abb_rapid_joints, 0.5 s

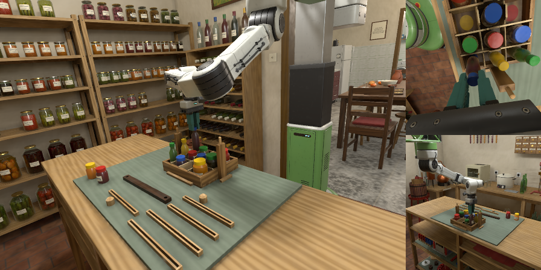R joints -12 66 102 123 -64 -94 -22, 512 -259 171, 0 0 -100, 100 -1 0, 21. Torso joints 607. Base. Camera 1138 503 430, -63 -72 -29, -73 68 -9
MoveAbsJ [-12.1,65.7,101.5,122.8,-63.6,-94.0,-21.8], vmax, fine, tool0;
g_MoveTo 21.0;
Set_torso [607.2];
Set_base [0.0,0.0,0.0];

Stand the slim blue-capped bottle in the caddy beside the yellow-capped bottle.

MoveAbsJ [-13.4,63.4,105.6,120.5,-59.1,-90.9,-20.1], vmax, fine, tool0;
g_MoveTo 0.0;
Set_base [0.1,0.0,0.0];
